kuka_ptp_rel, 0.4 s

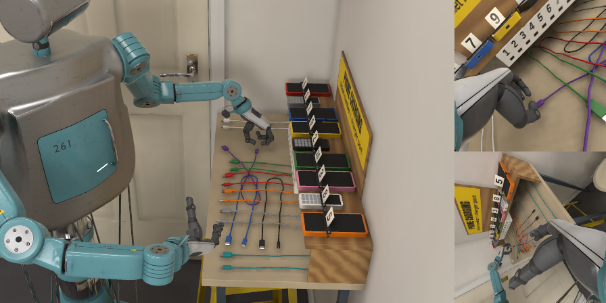R joints 55 8 -64 57 -60 62 -124, 432 125 201, -59 78 21, 35 48 -80, 96, tips 15 -12 123, 21 106 124, 4 106 125. L joints -31 27 58 87 60 -56 -23, 170 661 25, 4 -6 -100, -85 -53 0, 6, tips 17 -32 106, 18 -62 108, 7 -44 74. Torso joints 414. Base. Camera 1148 -593 1072, -55 62 -56, 74 67 0

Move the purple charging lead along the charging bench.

L: PTP_REL {A1 2.20, A2 -2.02, A3 -3.37, A4 -1.53, A5 -2.27, A6 3.30, A7 -0.58}
L: GRIP(5.8)
